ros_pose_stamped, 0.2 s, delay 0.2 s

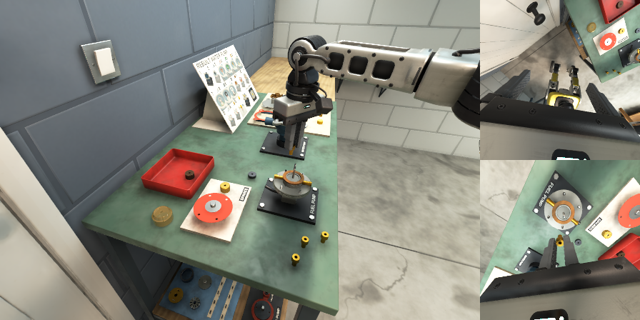R 501 -361 162, 0 0 -100, -11 99 0, 15. L 380 136 458, 0 0 -100, 0 -100 0, 110. Base. Head -25 36. Camera 119 -37 461, 73 -34 -59, -42 -91 0
right_pose: {position: {x: 0.5006, y: -0.3615, z: 0.1621}, orientation: {x: -0.053, y: 0.999, z: 0.002, w: 0.001}}
right_gripper: {position: 0.0149}
left_pose: {position: {x: 0.3803, y: 0.1359, z: 0.4577}, orientation: {x: 1.000, y: 0.000, z: 0.001, w: 0.000}}
left_gripper: {position: 0.1100}
base: {forward: 0.0000, left: 0.0000, turn_left: 0.000}
head: {pan: -0.437, tilt: 0.628}

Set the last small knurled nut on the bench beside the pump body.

right_pose: {position: {x: 0.4886, y: -0.4281, z: 0.1769}, orientation: {x: 0.333, y: 0.943, z: 0.002, w: 0.002}}
right_gripper: {position: 0.0099}
left_pose: {position: {x: 0.3803, y: 0.1357, z: 0.4574}, orientation: {x: 1.000, y: 0.000, z: 0.001, w: 0.000}}
base: {forward: -0.0001, left: 0.0000, turn_left: 0.000}
